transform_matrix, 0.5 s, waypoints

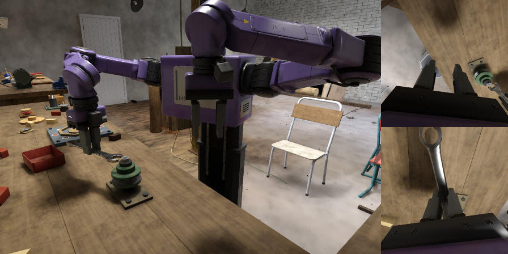R 492 -137 110, 0 0 -100, -100 0 0, 19. L 449 226 216, 0 0 -100, 56 -83 0, 40. Base. Camera 874 454 379, -80 -51 -30, -54 84 -1
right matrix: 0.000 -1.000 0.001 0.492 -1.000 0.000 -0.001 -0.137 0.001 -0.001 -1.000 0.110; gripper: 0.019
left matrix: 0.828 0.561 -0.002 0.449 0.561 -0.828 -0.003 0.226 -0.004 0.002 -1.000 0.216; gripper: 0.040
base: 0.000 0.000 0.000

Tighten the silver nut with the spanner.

right matrix: 0.004 -1.000 0.001 0.487 -1.000 -0.004 -0.001 -0.119 0.001 -0.001 -1.000 0.110; gripper: 0.001
left matrix: 0.828 0.561 -0.002 0.449 0.561 -0.828 -0.004 0.226 -0.004 0.002 -1.000 0.216
